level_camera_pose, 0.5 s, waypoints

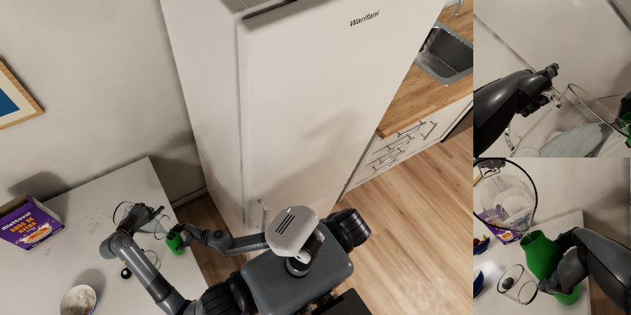R -317 1353 432, -81 46 -37, -42 0 91, 60, tips 17 10 124, 27 86 124, 6 86 124, -16 82 121. L -393 1183 495, 10 85 52, -38 51 -77, 0, tips 67 -95 79, 25 -42 66, 6 -46 59, -14 -46 62. Camera 2217, -3 84 54, 100 4 0
R421838358419546463458500591060t500500500i500500500m500500500r500500500 L402796374510585552462551423000t500500500i500500500m500500500r500500500

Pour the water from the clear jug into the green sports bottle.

R421838358419546463458499591045t502532494i499482499m500490499r500496499 L402795373507585552460550423000t499500500i500500498m500498498r500498497
